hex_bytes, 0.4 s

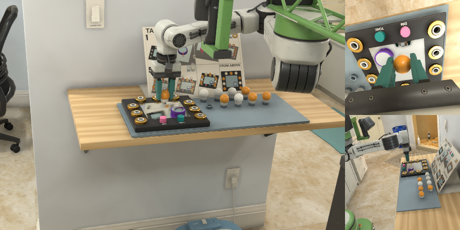R 6 619 1524, 0 100 0, -96 0 -28, 33. Base. Camera 730, 2 41 91, 100 -5 0

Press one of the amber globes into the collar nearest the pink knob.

980BA68B0800800800FFF800800800
